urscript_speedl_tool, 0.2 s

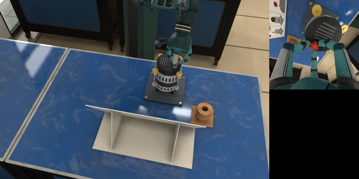R 173 769 771, 0 100 0, 34 0 94, 28, tips 0 -22 151, 20 12 152, -18 11 151. Base. Camera 981, -1 78 63, 100 1 0

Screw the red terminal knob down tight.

speedl(in_tool([0.002, 0.003, 0.000, -0.01, 0.02, -2.09]), a=5)
rq_move(210)
set_thumb([0.000, 0.006, 0.003])
set_index([0.018, 0.010, 0.006])
set_middle([0.007, -0.002, 0.005])
set_base([0.000, 0.000, 0.00])
